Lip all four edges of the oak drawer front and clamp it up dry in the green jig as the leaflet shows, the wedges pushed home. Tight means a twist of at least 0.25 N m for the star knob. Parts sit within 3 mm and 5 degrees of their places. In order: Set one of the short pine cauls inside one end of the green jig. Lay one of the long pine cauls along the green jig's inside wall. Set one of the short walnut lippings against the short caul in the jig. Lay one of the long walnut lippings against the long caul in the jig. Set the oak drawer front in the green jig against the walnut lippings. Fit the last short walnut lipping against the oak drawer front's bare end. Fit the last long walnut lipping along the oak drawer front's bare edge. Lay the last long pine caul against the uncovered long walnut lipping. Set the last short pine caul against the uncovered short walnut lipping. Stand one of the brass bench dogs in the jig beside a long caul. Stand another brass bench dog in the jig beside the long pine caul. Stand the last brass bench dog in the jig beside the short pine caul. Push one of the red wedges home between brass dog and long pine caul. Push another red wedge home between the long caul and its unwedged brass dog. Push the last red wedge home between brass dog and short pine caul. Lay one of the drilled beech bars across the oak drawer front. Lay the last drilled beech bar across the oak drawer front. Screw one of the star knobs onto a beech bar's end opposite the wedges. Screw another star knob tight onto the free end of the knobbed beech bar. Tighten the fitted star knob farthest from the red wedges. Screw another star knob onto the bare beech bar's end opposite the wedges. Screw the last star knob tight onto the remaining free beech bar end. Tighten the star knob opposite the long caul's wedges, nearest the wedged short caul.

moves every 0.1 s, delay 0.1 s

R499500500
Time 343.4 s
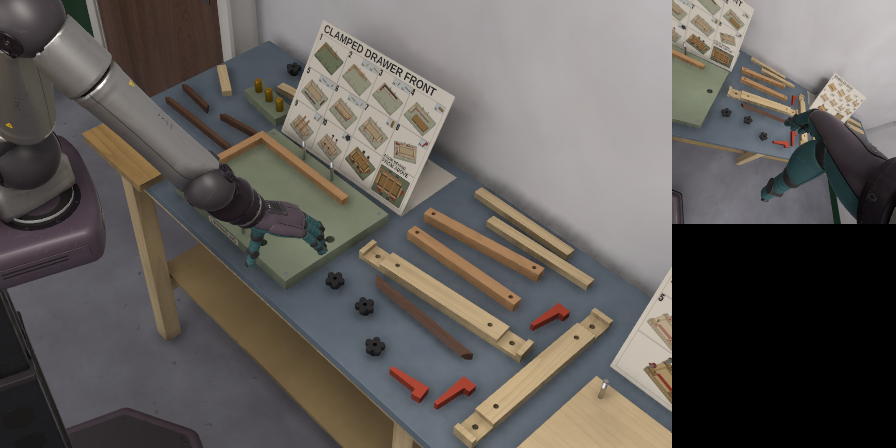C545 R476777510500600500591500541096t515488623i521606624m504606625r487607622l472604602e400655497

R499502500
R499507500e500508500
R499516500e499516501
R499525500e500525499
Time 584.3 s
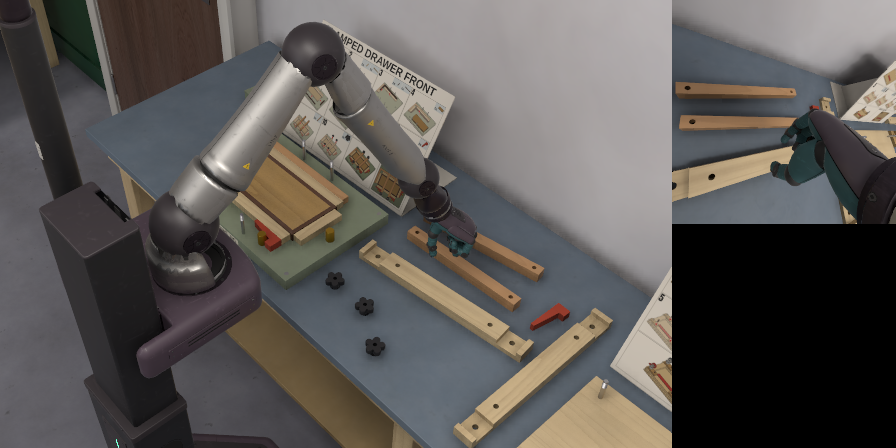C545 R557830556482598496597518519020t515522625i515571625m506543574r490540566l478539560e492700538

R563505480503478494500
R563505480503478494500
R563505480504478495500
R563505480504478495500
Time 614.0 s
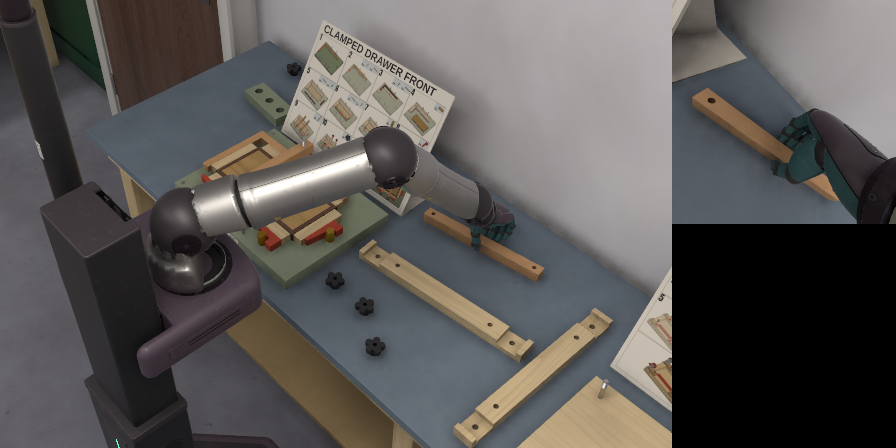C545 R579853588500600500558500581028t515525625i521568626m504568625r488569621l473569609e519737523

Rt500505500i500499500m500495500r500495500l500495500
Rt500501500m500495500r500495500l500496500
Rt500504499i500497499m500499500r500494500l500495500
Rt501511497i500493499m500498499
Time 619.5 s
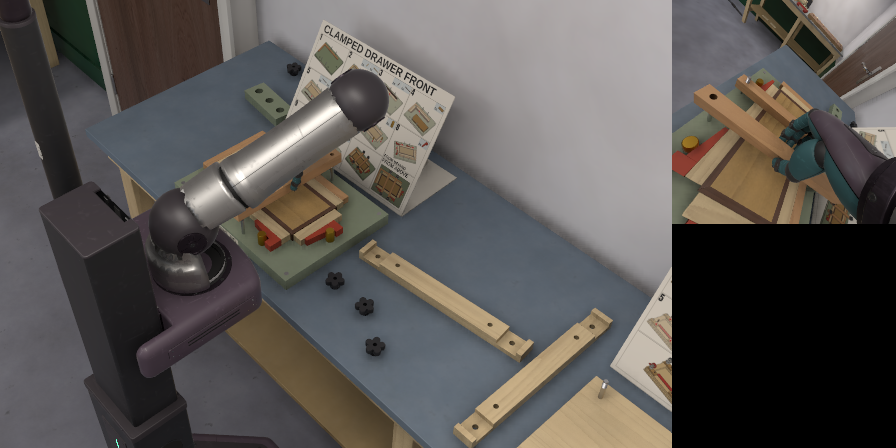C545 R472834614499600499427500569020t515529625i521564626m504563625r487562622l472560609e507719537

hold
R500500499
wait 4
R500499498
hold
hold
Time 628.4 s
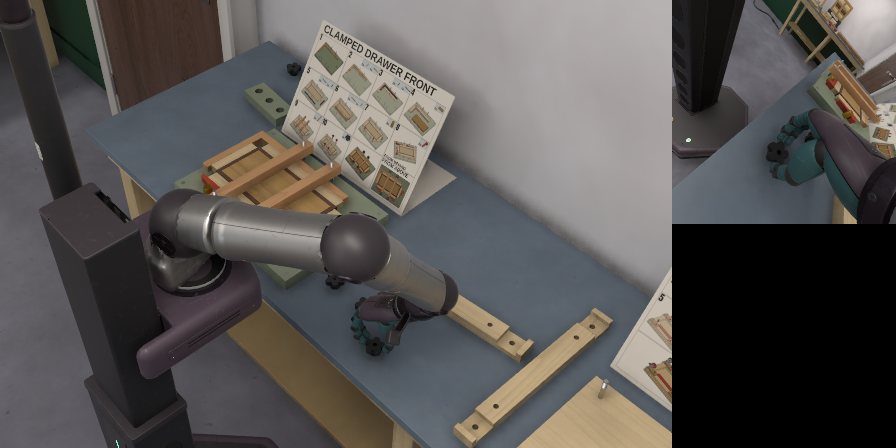C545 R517852517500600500417500556034t515522625i523571625m506570625r490540566l479540559e505731466

Rt500502500i500499500m500499500
Rt501508498i500498499m500498499r500500499l500500499
Rt501513497i499495499m500496498r500500497l500500497
Rt501515496i499494498m500494498
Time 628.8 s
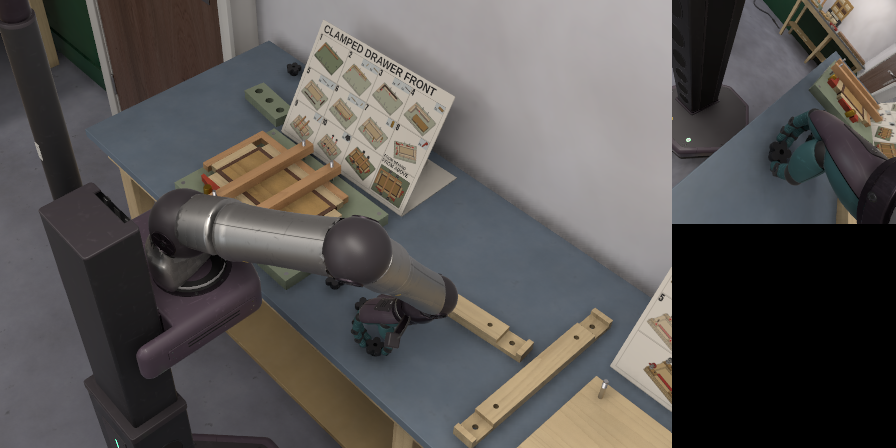C545 R517853517500600500417500556030t515523624i524569625m506568625r490540565l479540559e506732466

Rt501515497i499492499m500493498r500500497l501500498
Ri499492498r500500497l501501498
Rl501501498
Rr500500497l500500498
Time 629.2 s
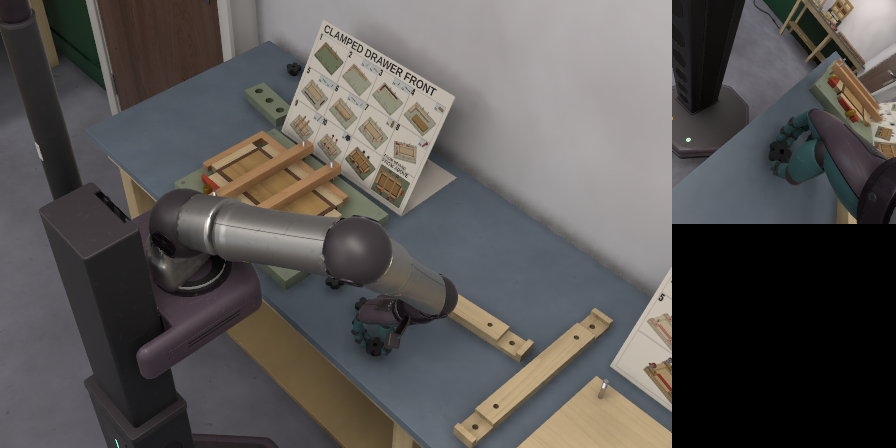C545 R517854517500600500417500556029t515524624i524568625m506567625r490540561l479540555e506732466

R499493500l500500498
R499480500r500501497l500500498
R501465502500501500500
R505453505500503500500r500501498l500501498
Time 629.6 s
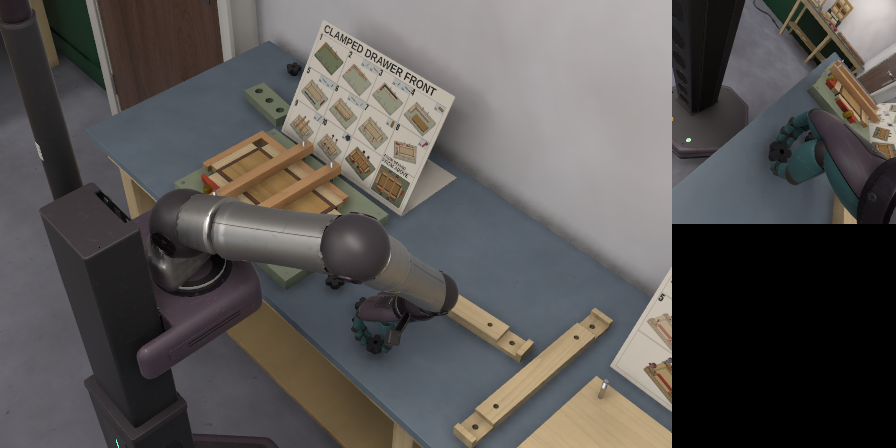C545 R518850517501600500417500556029t515524625i524568625m506567625r490540558l479540553e505730466

R512449511500507500500
R522451518500513500500
R532459526500518500500r500501499
R540470533500523501500
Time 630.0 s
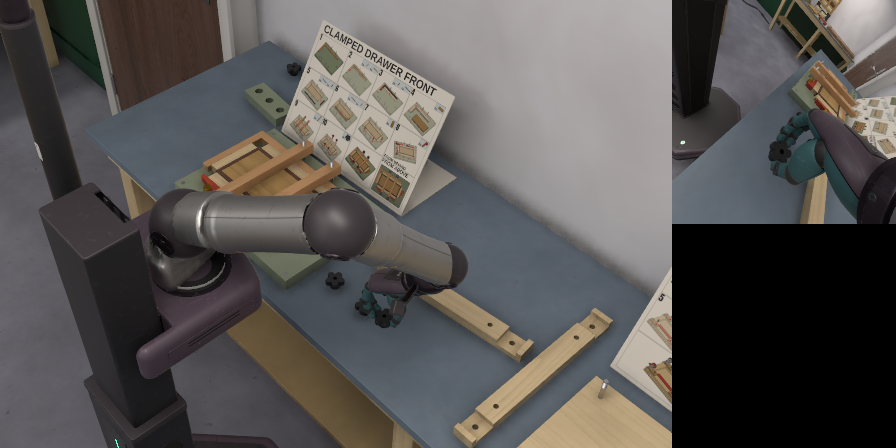C545 R523833521501600500423500564029t515524625i524568625m506567625r490541557l478541551e500719467

R546479538500526500500
R550486541500528500500r499502499
R551489542500529500500
R552491542501530499500
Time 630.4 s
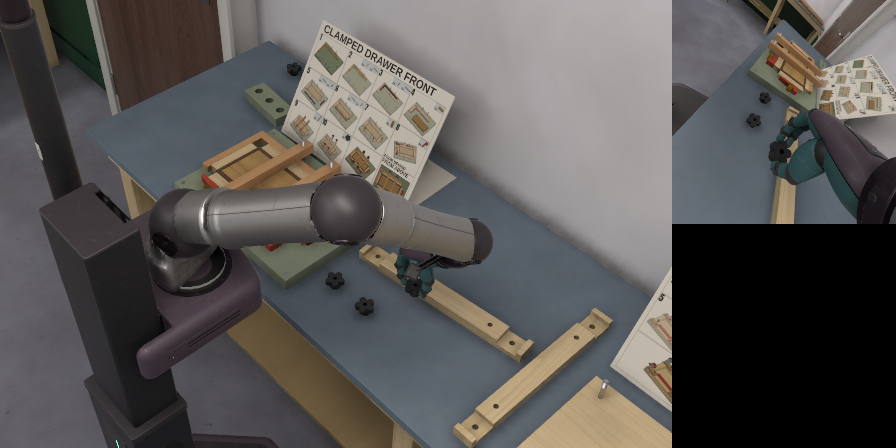C545 R539826534500600500446500584029t515524625i524568625m506567625r490543556l478541551e502717473

R551491542501530499500
R551491541500530499500
R546492538500527499500
R538493531500522499500
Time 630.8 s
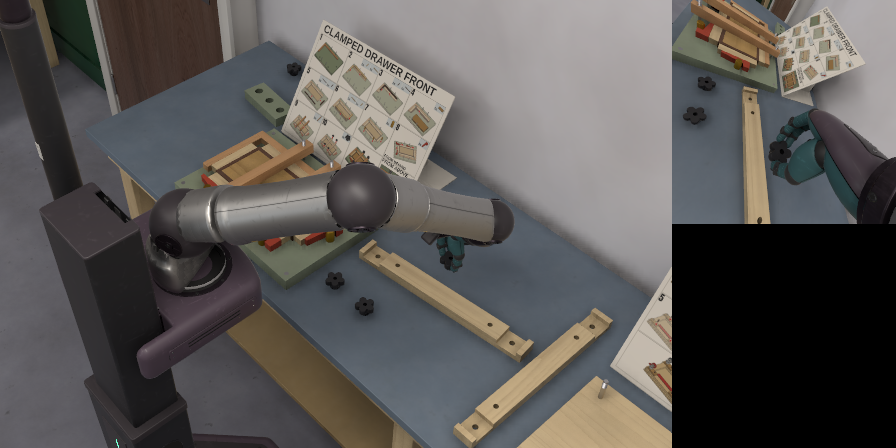C545 R557823549500600500479500598029t515524625i524568625m506567625r490543556l478541551e507719481

R526495521500515499500
R514497511
hold
hold
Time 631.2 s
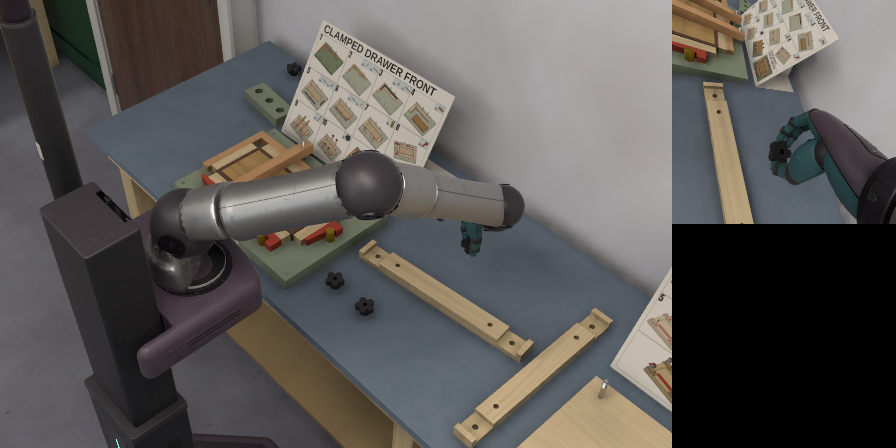C545 R566821556500600500496500600029t515524625i524568625m506567625r490543556l478541551e510720488

hold
hold
hold
R498500499
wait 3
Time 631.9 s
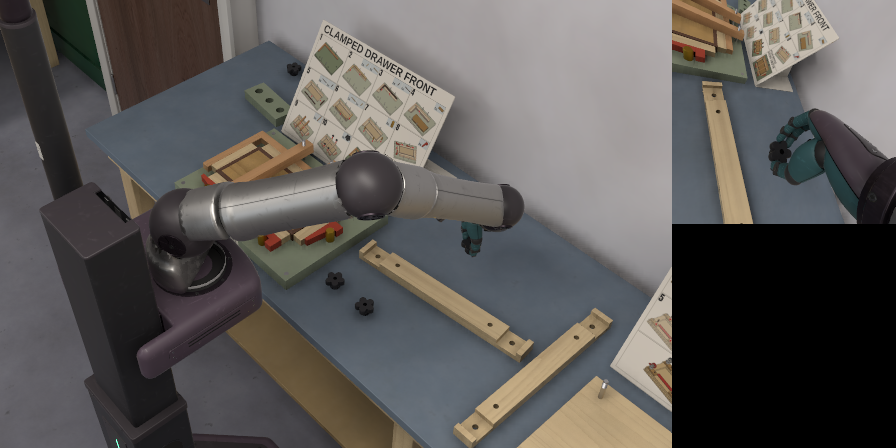C545 R566822556500600500496500600029t515524625i524568625m506567625r490543556l478541551e510720488

B500501500
B500504500
B500511500
R498499500500501500500 B500520500
B500528500
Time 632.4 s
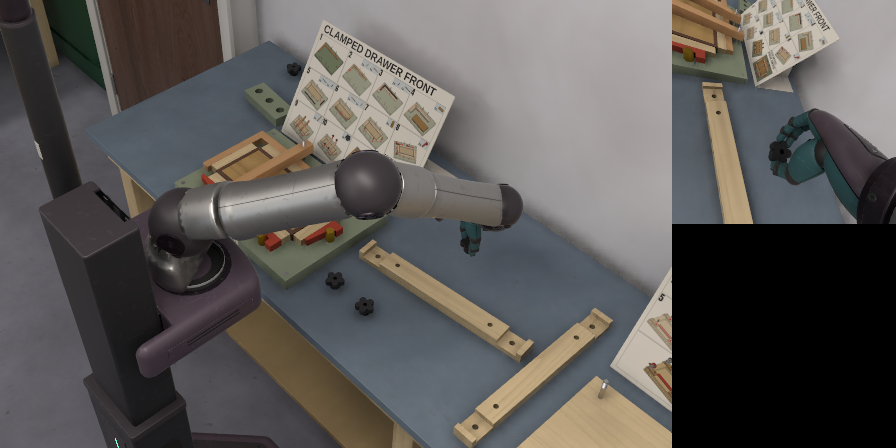C545 R565822557500600500496500600029t515524625i524568625m506567625r490543556l478541551e509720490

B500535500
B500542501
R499499500 B500549501
B500555500
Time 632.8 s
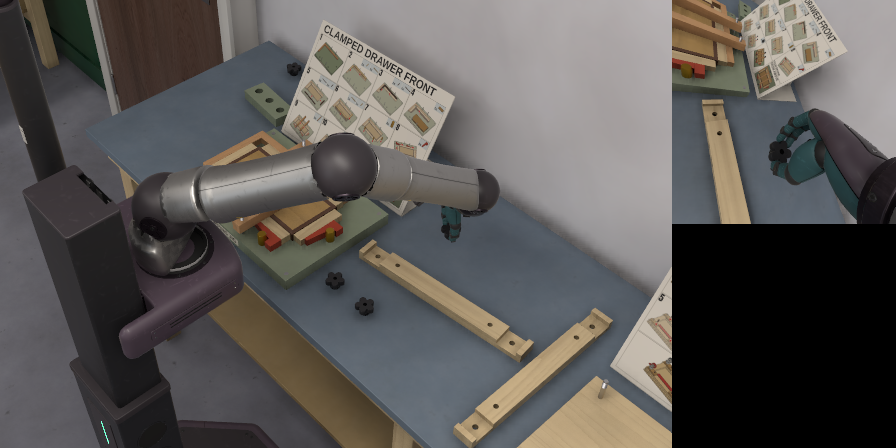C545 R555822568500600500497500600029t515524625i524568625m506567625r490543556l478541551e499720500

B500560500
B500563501
B500567501
B500570500
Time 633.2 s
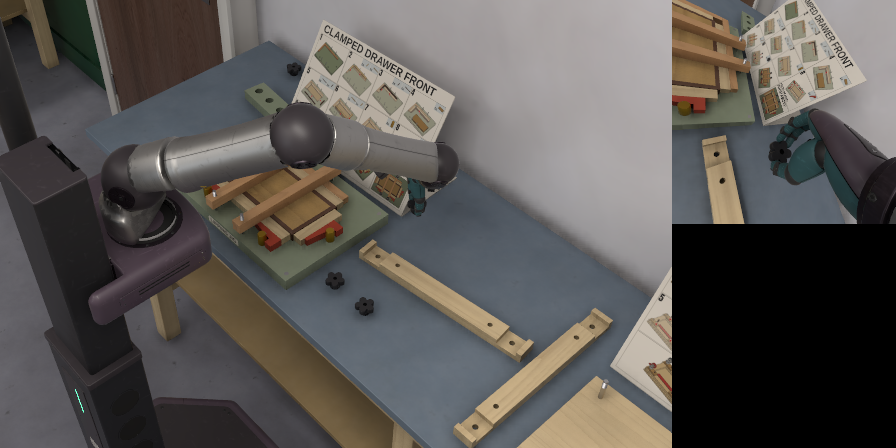C545 R539822587500600500497500600029t515524625i524568625m506567625r490543556l478541551e483720519

B500572500
B500572501
B500572501
B500571501
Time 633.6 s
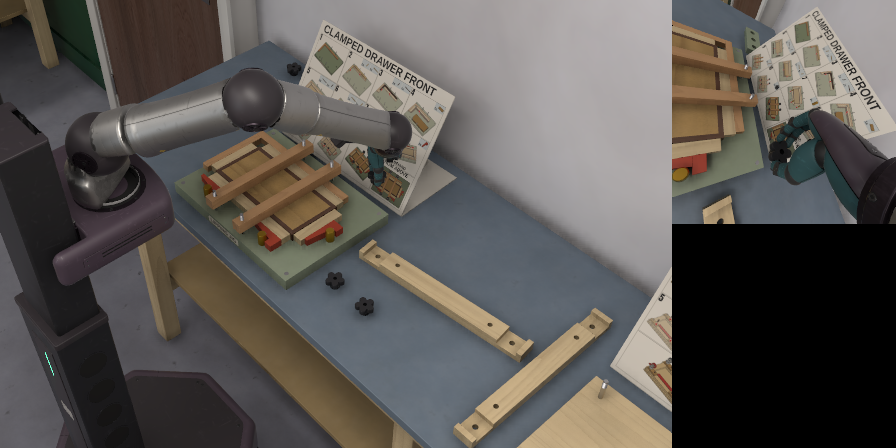C545 R518822610500600500497500600029t515524625i524568625m506567625r490543556l478541551e462720542

B500569500
B500566500
B500563500
B500558501
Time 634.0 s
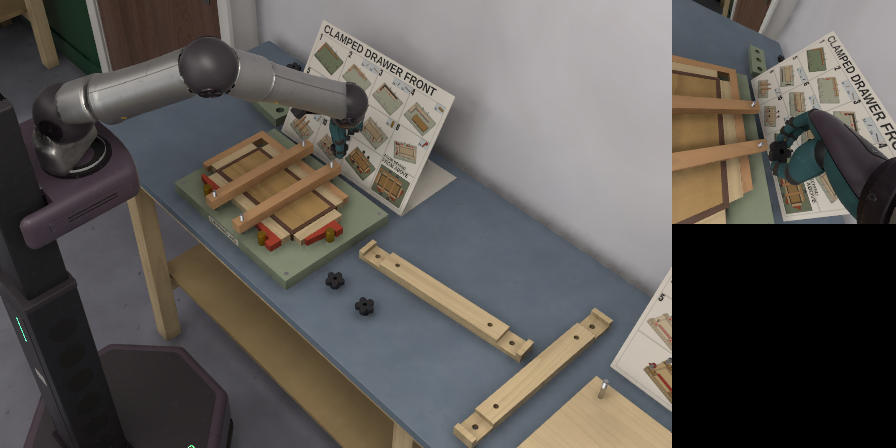C545 R498822633500600500497500600029t515524625i524568625m506567625r490543556l478541551e443720564

B500552501
B500546501
B500540500
B500533500
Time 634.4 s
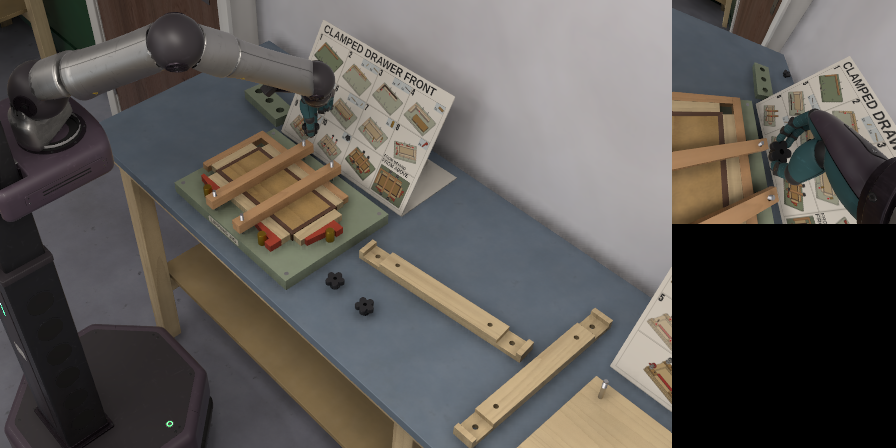C545 R483822650500600500496500600029t515524625i524568625m506567625r490543556l478541551e427720582

B500525500
B500517500
B500509500
hold
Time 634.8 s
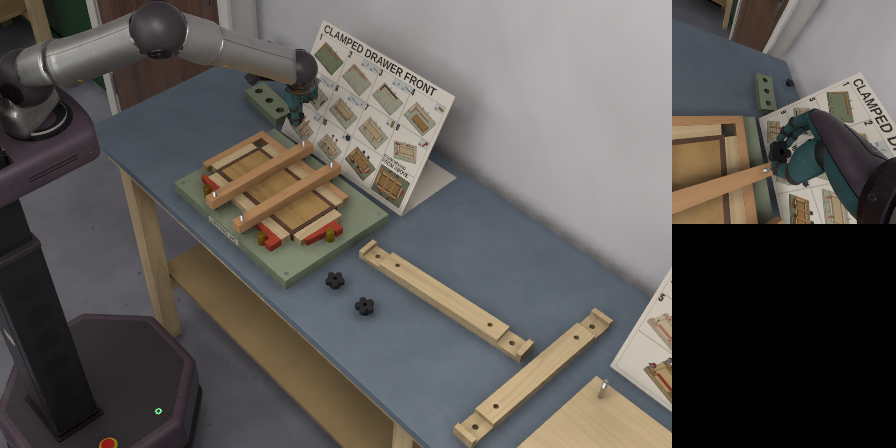C545 R475822659500600500496500600029t515524625i524568625m506567625r490543556l478541551e420720590

hold
hold
hold
hold
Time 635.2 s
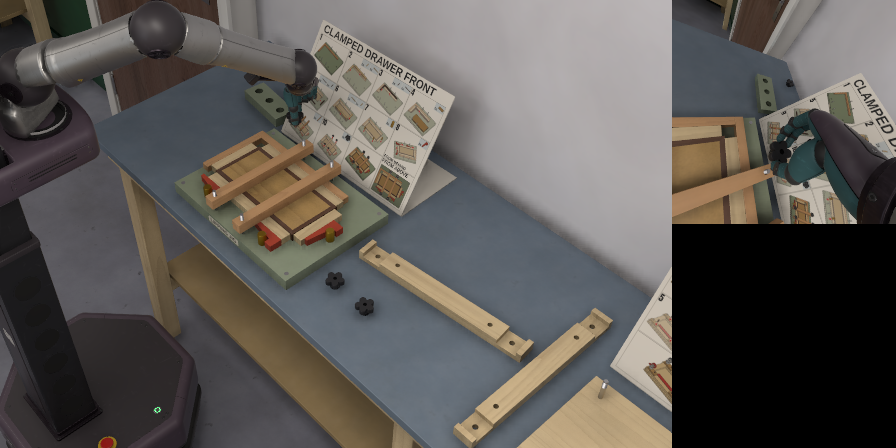C545 R475822659500600500496500600029t515524625i524568625m506567625r490543556l478541551e419720591

R503506496
R508513491500501500500
R511520488
R511520488
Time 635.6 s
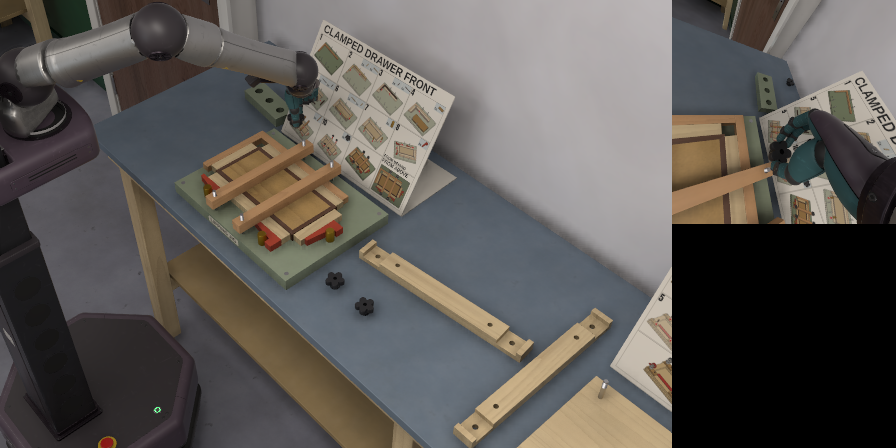C545 R476824658500600500496500600029t515524625i524568625m506567625r490543556l478541551e420722591

R506515492
hold
hold
R499499500
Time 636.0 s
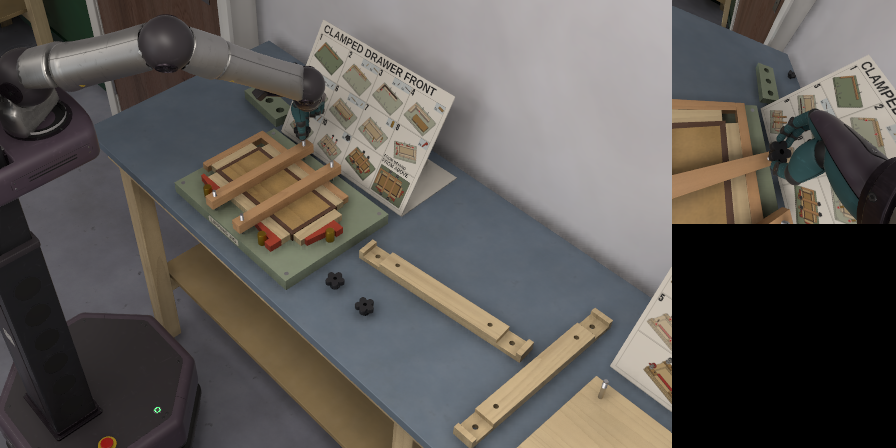C545 R479829655500600500497500600029t515524625i524568625m506567625r490543556l478541551e422727590

hold
hold
hold
R499499500
R500498500
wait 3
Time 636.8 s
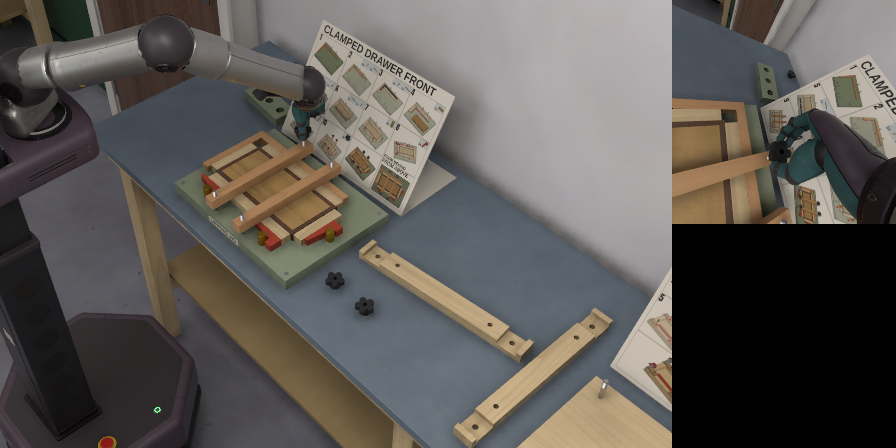C545 R479829655500600500497500600029t515524625i524568625m506567625r490543556l478541551e422727590

hold
R498501499501501498500
R498503498502501497500
R498505498502500497500
R499506498
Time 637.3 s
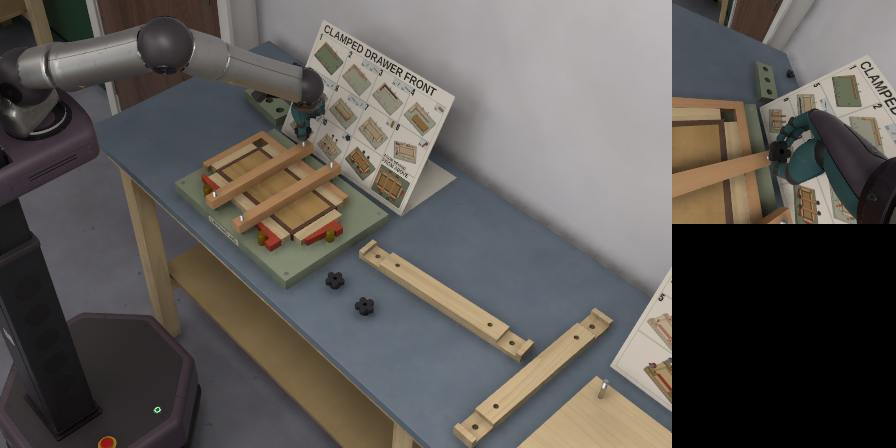C545 R479830655502600501498499600029t515524625i524568625m506567625r490543556l478541551e422727589

R499506499
R499506500
R499506500
R498505500
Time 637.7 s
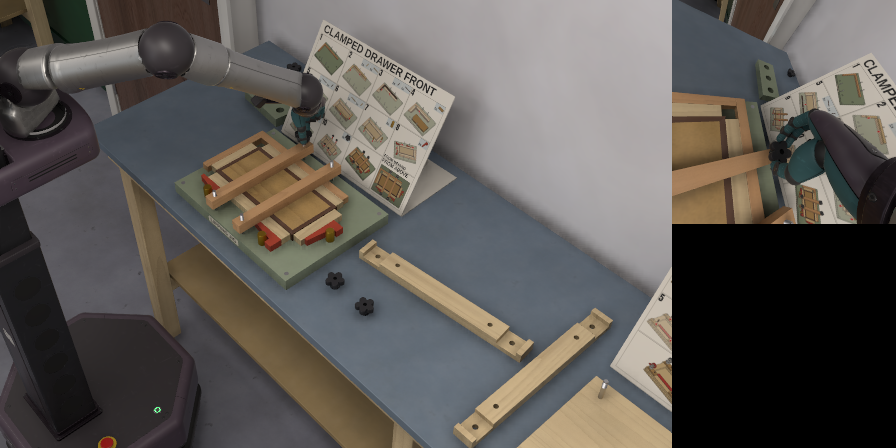C545 R480832655503600502497498600029t515524625i524568625m506567625r490543556l478541551e422729588

R499503500
hold
R498500500
hold
R498500500501500500500
hold
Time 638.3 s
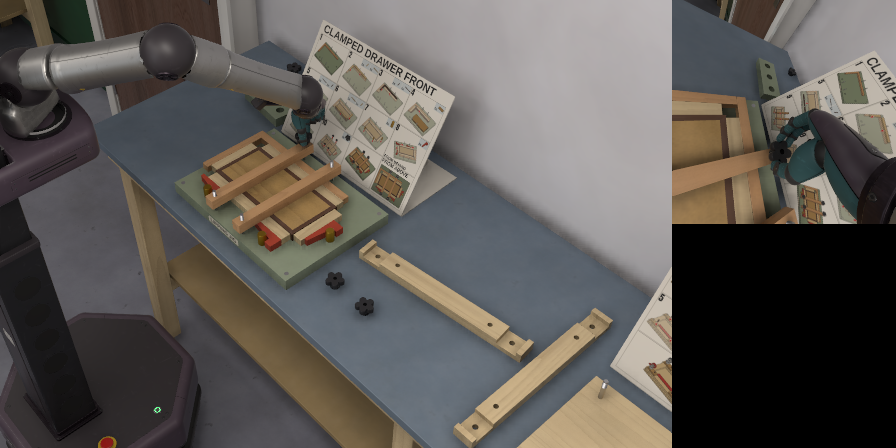C545 R480833655503600502497498600029t515524624i524568625m506568625r490543556l478541551e423730588

hold
R499501503499500501500t501511498i499494499m500495499
R499502506t500504500i500498500m500498500
R499502509498500502500t500499500i500501500m500501500
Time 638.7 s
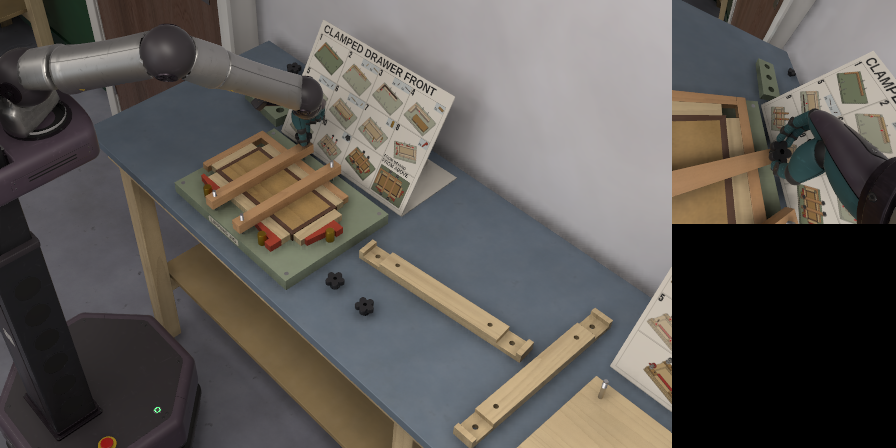C545 R480834655503600502498498600029t515524625i524568625m506568625r490543556l478541551e423730588

R497503511499500502500t500498500i500504500m500504500
R491503513499500502500t500497499i500507500m500507500
R484502515t500492499i500512500m500513500r500498504l500500503
R482501519i500510500r500499503l500499503
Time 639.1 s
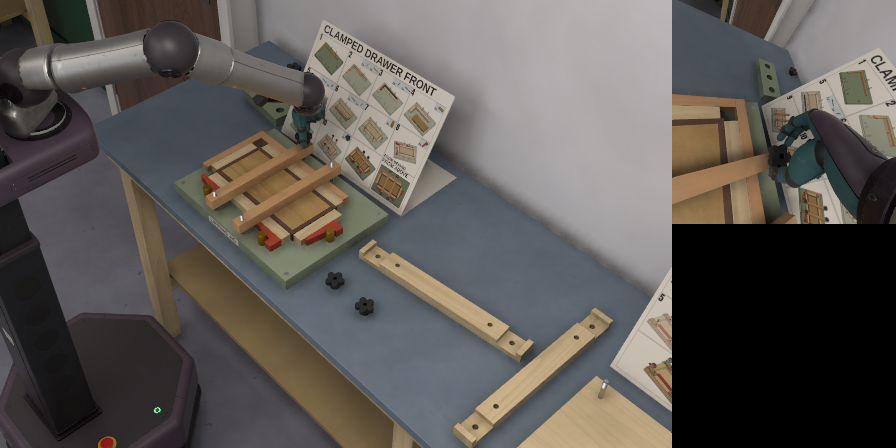C545 R479834657501600500498500600042t514514625i524571625m506571625r490543556l478541551e424730591

R485500524t504499500r500498507l501498506
R495499526t504504500r500499504l500499503
R505498526t503508500i500501500r500500504l500500503
R517498519t499510500r500500502l500500502
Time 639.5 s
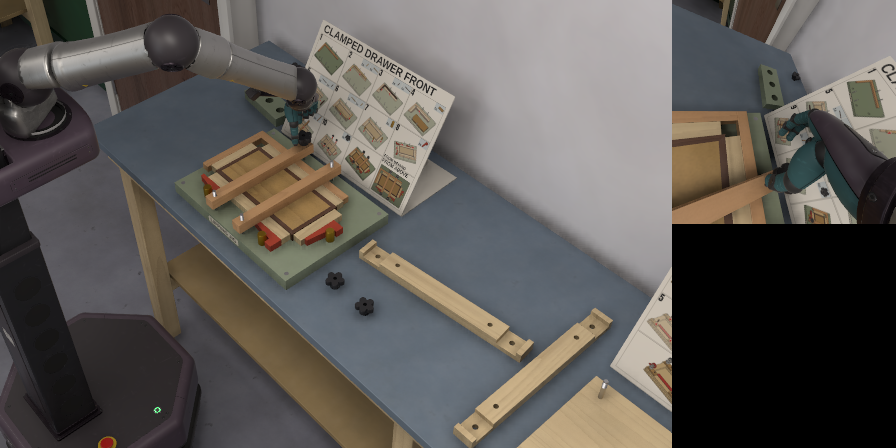C545 R474835664500600500498500600063t517503624i524581625m506581625r490541562l478540556e424729594

R524498509t495511500r500500502
R525499495t493508500r500500502
R521499483t491503500l501500501
R512500475t492498500r500499501
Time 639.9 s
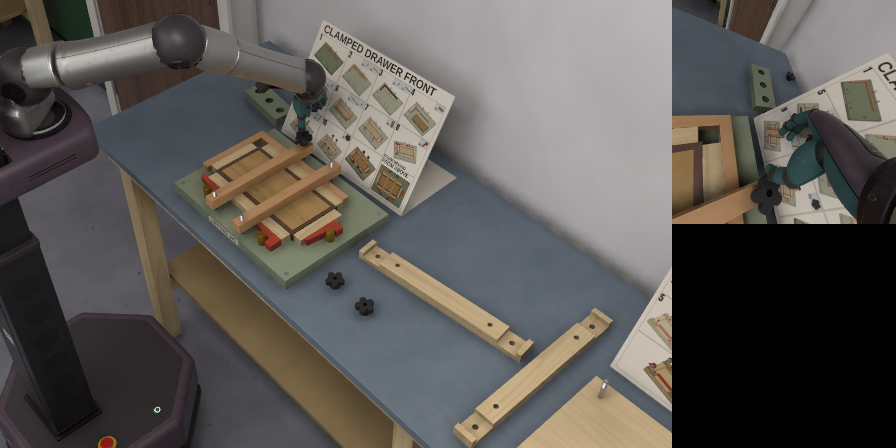C545 R481835669500600500498500600049t520518624i524582625m506581625r490541565l478540558e426732599

R503500472t494493500
R491500475t497490500l500499501
R481500481t502488501
R475500492t505489501
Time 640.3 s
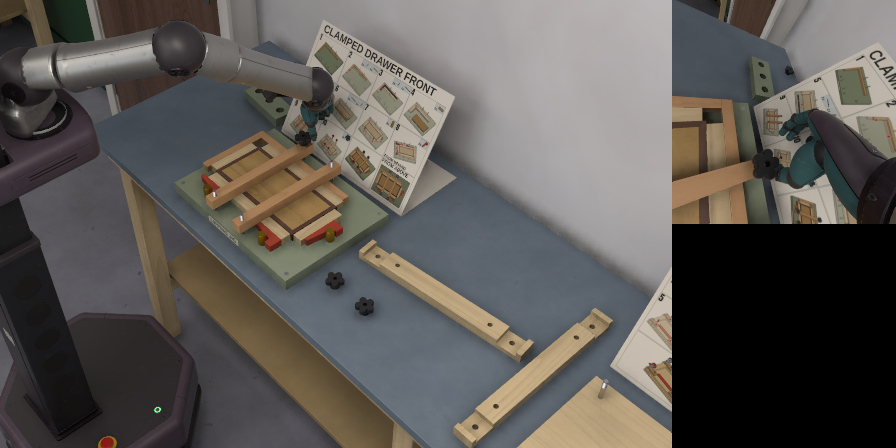C545 R483835661500600500498500600048t508519623i524582625m506581625r490540566l479539559e426733595

R474499503t508493501
R479499515t509497501
R486499522t508501501
R496499526t506504500
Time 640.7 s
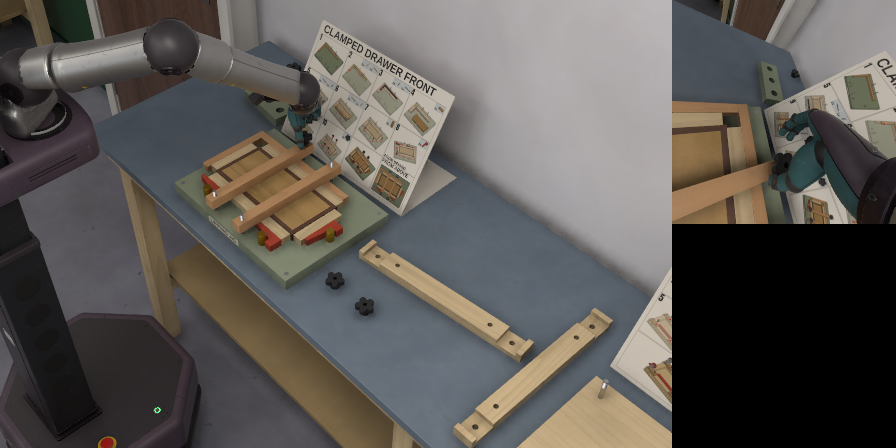C545 R476835660500600500498500600062t512505624i524582625m506581625r490540566l478539560e424729591

R507499525t504507500
R517499518t501509500
R524499508t496510500
R525499495t493508500
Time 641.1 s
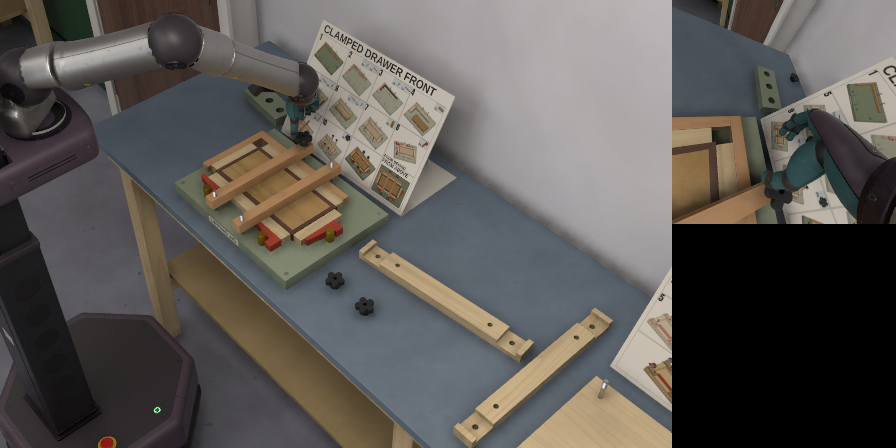C545 R476835668499600500498500600060t524507624i524582625m506581625r490540566l478539560e425730597

R522499484t491503500
R513500475t489498500
R503500471t491492501
R491500473t494488501
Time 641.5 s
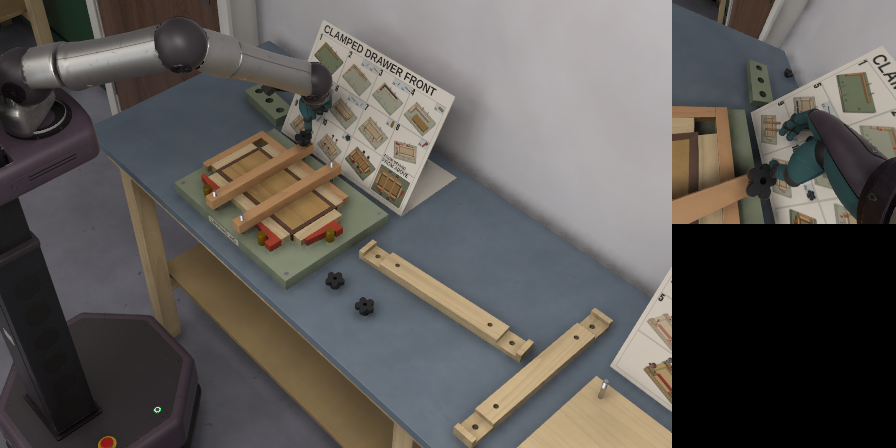C545 R483835666500600500498500600043t516523623i524582625m506581625r490540566l478539560e427734598

R481500480t500486501
R475500492t504488501
R474500503t507492500
R479499515t508496500
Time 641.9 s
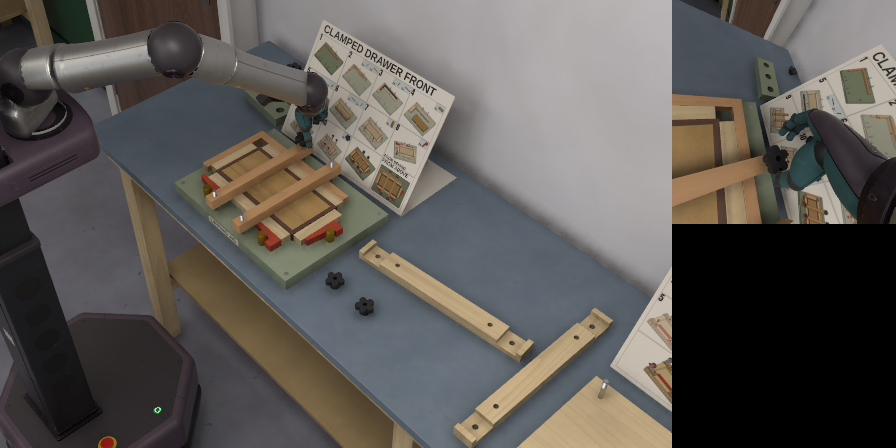C545 R480835658500600500498500600057t507510624i524582625m506581625r490540566l478539560e424731592

R486499522t509501500
R497499526t507505501
R507499525t505507501
R517499517t501509501
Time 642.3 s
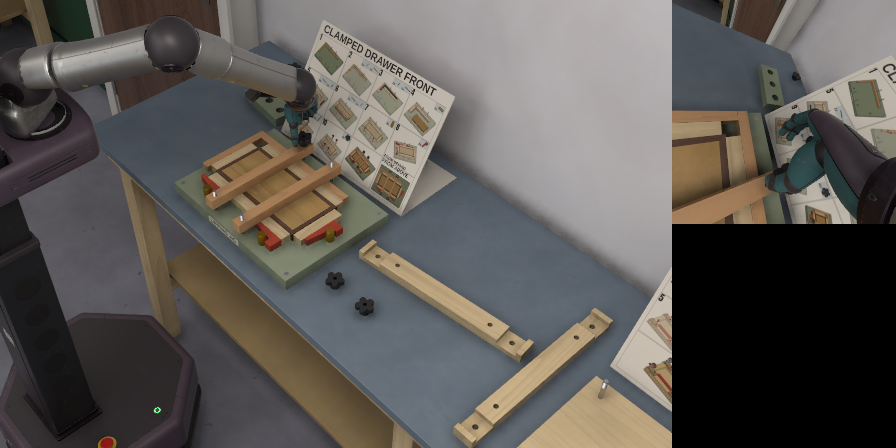C545 R474836664500600500498500600064t517502624i524582625m506581625r490540566l478539560e424729594

R524499508t497511500
R525499495t494509500
R523499484t491504500
R513500475t489498500
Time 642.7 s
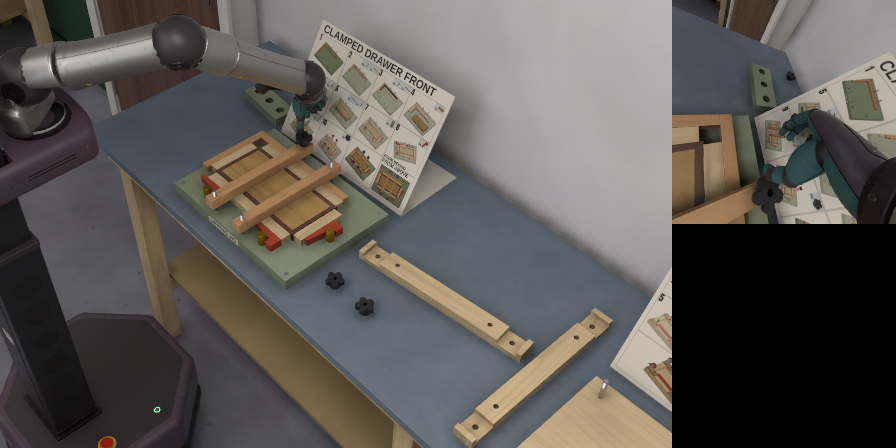C545 R480835669499600500498500600050t524517624i524582625m506581625r490540566l478539560e426733599

R504500471t490492500
R491501473t494488500
R481500480t500485500
R474500491t504487500
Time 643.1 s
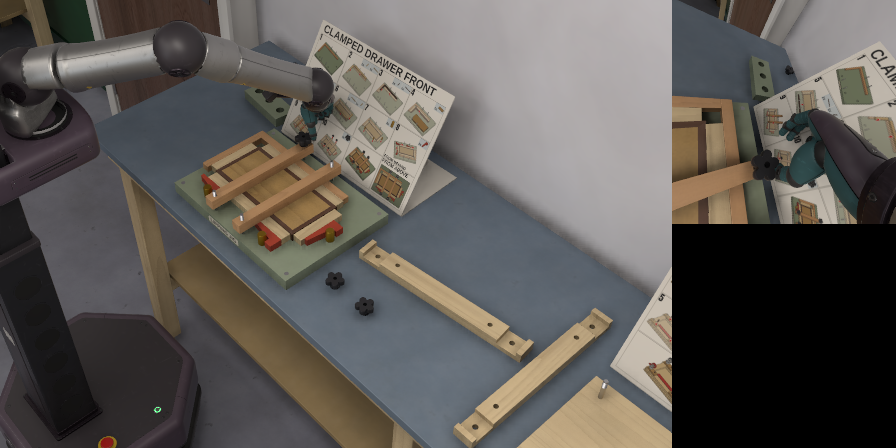C545 R483836661500600500498500600047t508520623i524582625m506581625r490540566l478539560e426733595

R474499503t507491501
R479499514t508496501
R487499522t508501501
R497500525t507505501
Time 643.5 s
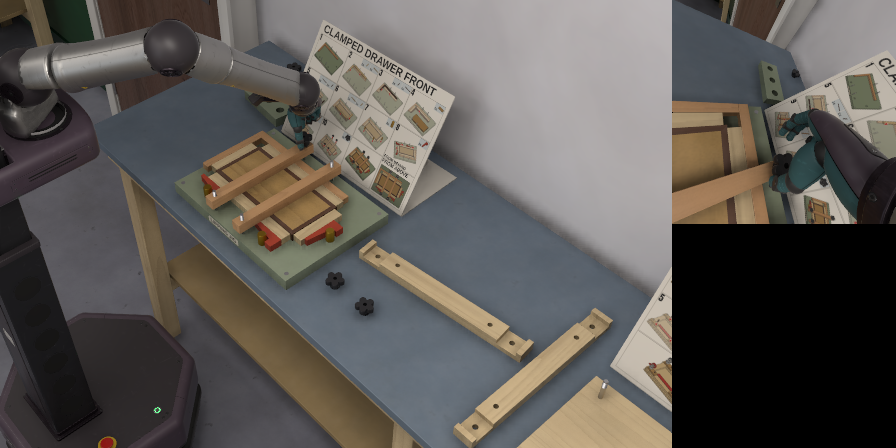C545 R476836660500600500498500600064t511503624i524582625m506581625r490540566l478539560e424730591

R507500524t505508501
R517499517t501510500
R524499508t497512500
R526499495t494509500
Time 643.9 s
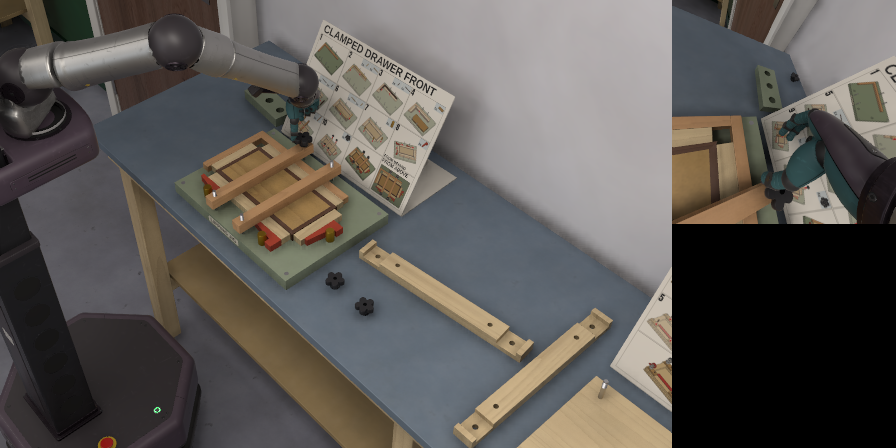C545 R476836668499600500498500600060t523506624i524582625m506581625r490540566l478539560e425731597

R523500484t492504500
R513500475t490498500
R503500471t490493500
R491501473t493488501
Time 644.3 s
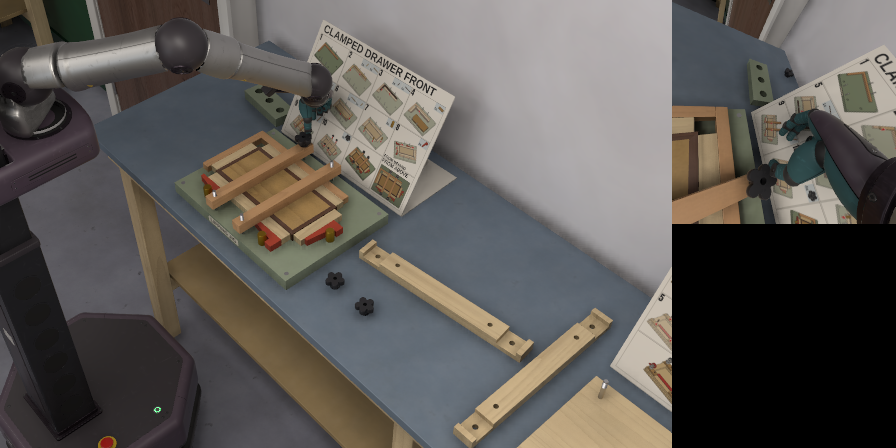C545 R483836666500600500498500600043t517524623i524582625m506581625r490540566l478539560e427734598

R483501478t499485501
R483500487t505486501
Rt508490500
Rt508495500
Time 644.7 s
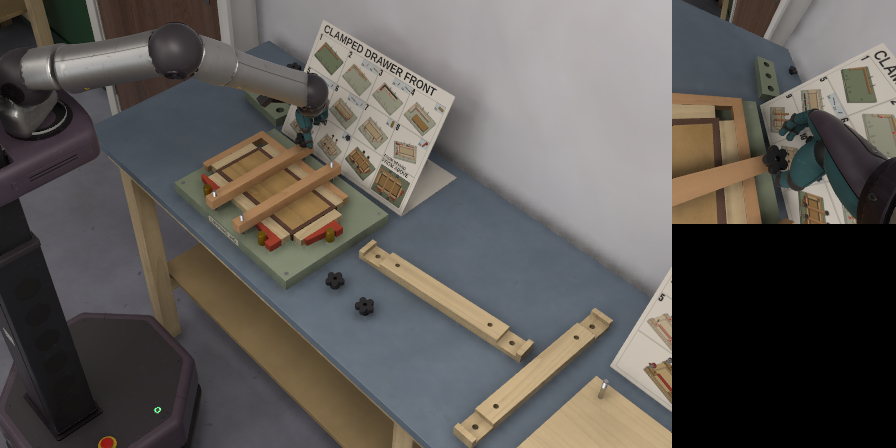C545 R480836658500600500498500600056t507511624i524582625m506581625r490540566l478539560e425732592

Rt507499500
R499499500t505502501
R499497499t502502501i500499500m500499500
R499489496t500508501i500497500m500497500r500500499l501501499
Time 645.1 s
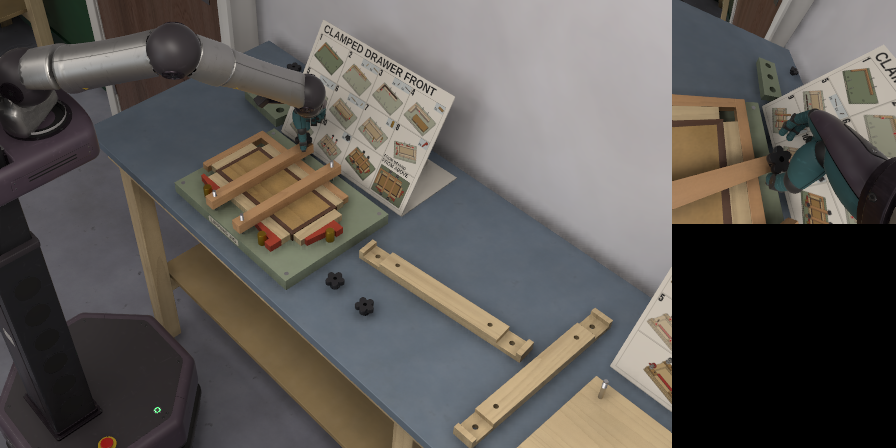C545 R479836658500600500498500600062t516505624i524582625m506581625r490540566l478539560e424732591

R498479496t499514500i499495500m500495499r500500497l501500497
R495470506500501500500t499517499i499493500m500494499l501500497
R489469521500502500500r500500497l501500497
R483480538500503500500t499497500i501504500m500504501r500500502l500500502
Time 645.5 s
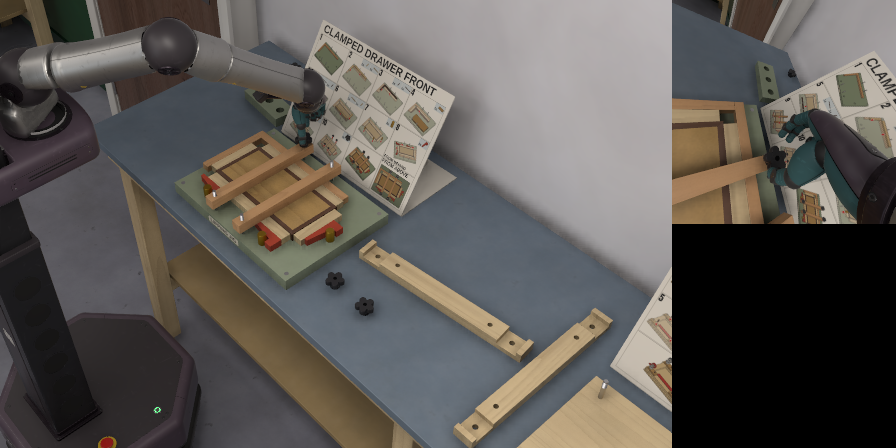C545 R479831657500600500498500600045t516517625i523576625m506576625r490540563l479539557e423728591

R478495550500503500500i501506500r500500502l500500502
R476505558500504500500r500500502
R476509560500504500500r500500502l500500501
R477509561500505499500
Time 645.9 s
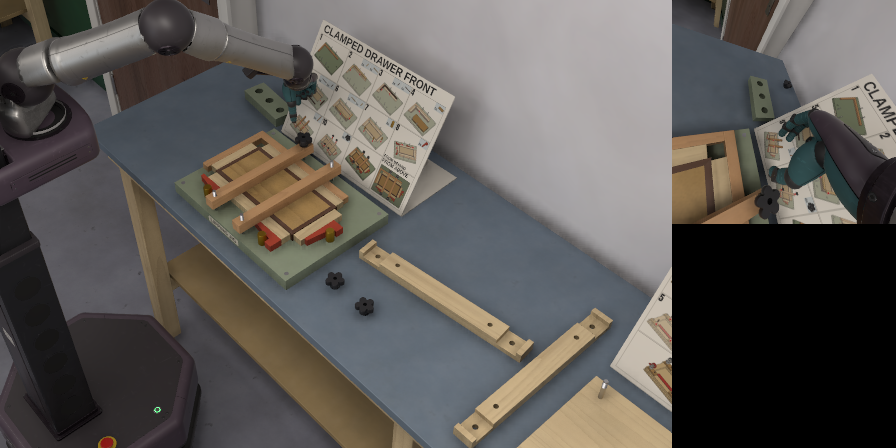C545 R473827673500600500502500600050t515515625i524580625m506580625r490540565l479539559e422723599

R479509561500505499500
R483510563500505499500
R487510563500504500500
R492510564501504500500
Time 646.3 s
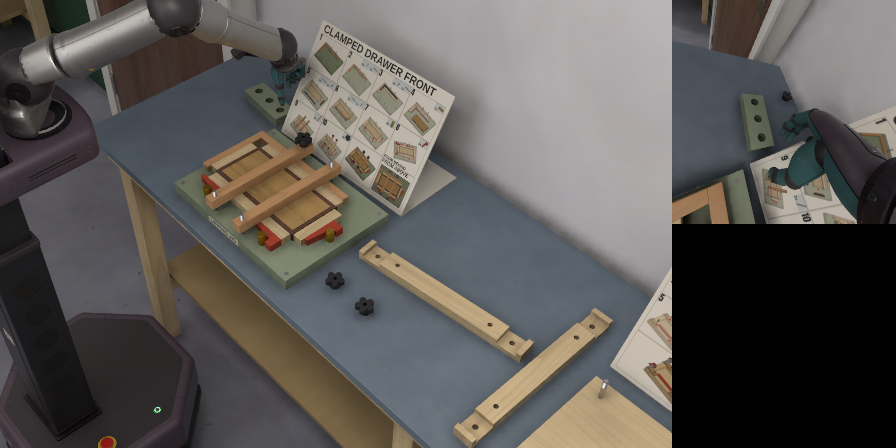C545 R466830694500600500508500600052t515514625i524580625m506580625r490540566l479539559e423723614

R496509564501505500500
R500510564501505500500
R504509564500505499500
R508510563500504499500
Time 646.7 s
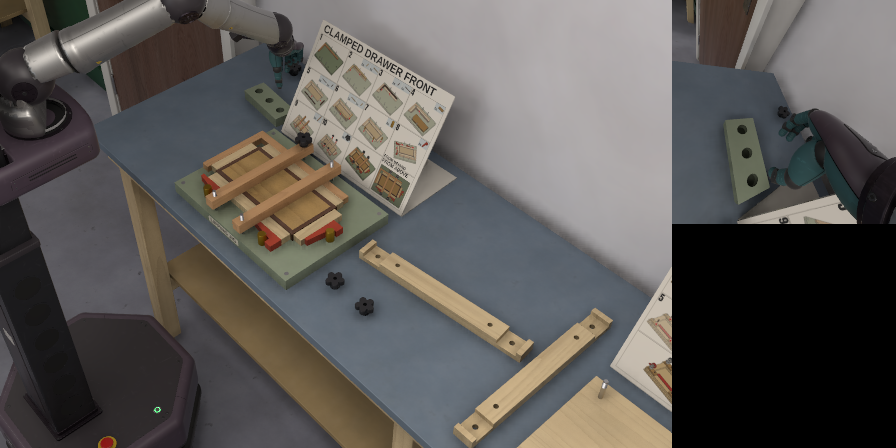C545 R464834717499600500513500599052t515514625i524580625m506580625r490540566l479539559e423728632

R510509563500504499500
R510511562500504499500
R510513558500504499500
R507517545501503499500
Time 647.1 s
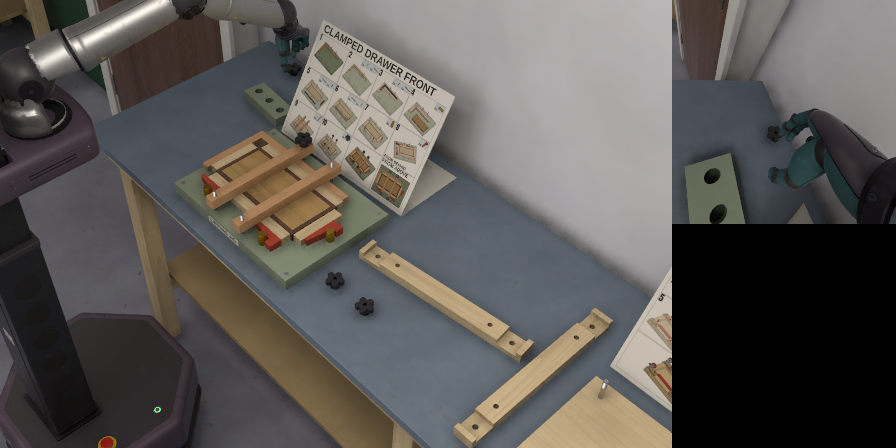C545 R468838739499600500518501598052t515514625i524580625m506580625r490540566l479539559e419740652

R505520530501503499500
R502515514
hold
hold
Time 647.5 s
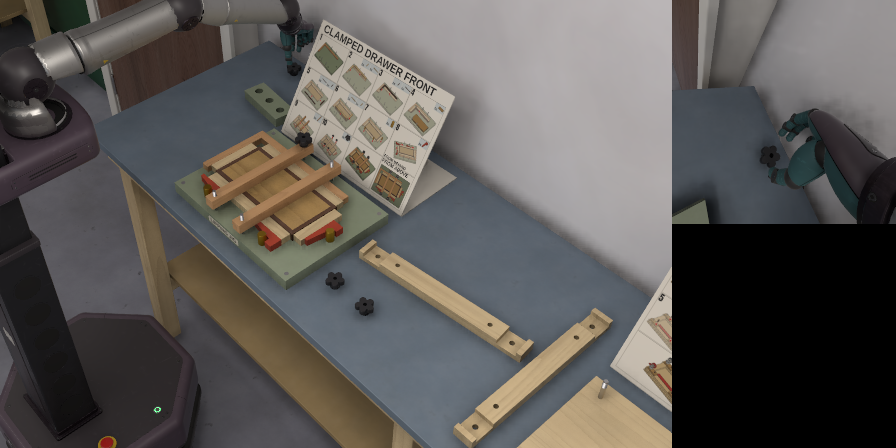C545 R470844752500600500521500598052t515514625i524580625m506580625r490540566l479539559e415754663

hold
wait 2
R501499498
hold
hold
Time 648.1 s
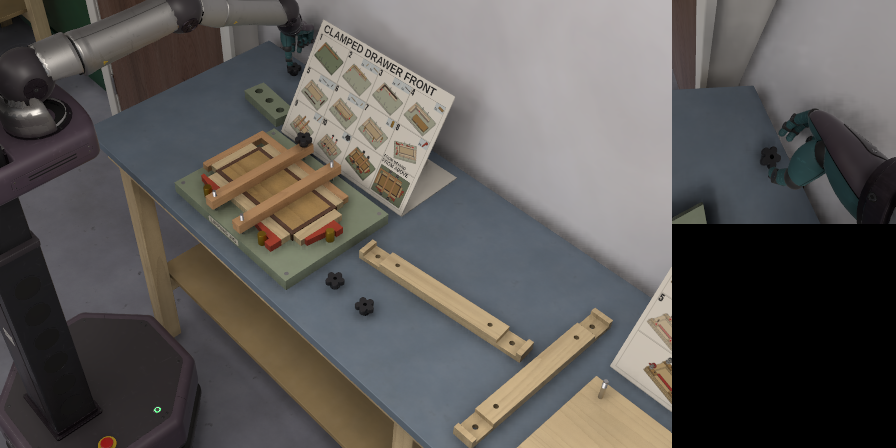C545 R470845752501600500522500598052t515514625i524580625m506580625r490540566l479539559e415755663

hold
hold
R499504498500497501500t500506500i500495500m500495500
R499510497500494501500
R499517496500494501500i500495500m500495500
